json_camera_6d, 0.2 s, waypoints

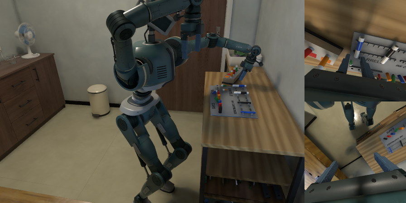R 165 -209 935, 5 89 45, 58 -40 71, 110. L 633 -170 1589, -28 82 50, -22 46 -86, 32. Base. Camera 1486, -5 -89 -45
{"right": {"position": [0.165, -0.209, 0.935], "rotation": [-0.816, -0.225, 0.532, 0.576, -0.397, 0.715], "gripper": 0.110}, "left": {"position": [0.633, -0.170, 1.589], "rotation": [0.934, 0.354, -0.053, -0.222, 0.455, -0.862], "gripper": 0.032}, "base": [0.000, 0.000, 0.000]}

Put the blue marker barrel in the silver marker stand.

{"right": {"position": [0.165, -0.209, 0.936], "rotation": [-0.816, -0.226, 0.532, 0.576, -0.397, 0.715], "gripper": 0.110}, "left": {"position": [0.634, -0.147, 1.592], "rotation": [0.920, 0.392, -0.013, -0.204, 0.450, -0.869], "gripper": 0.032}, "base": [0.000, 0.000, 0.000]}
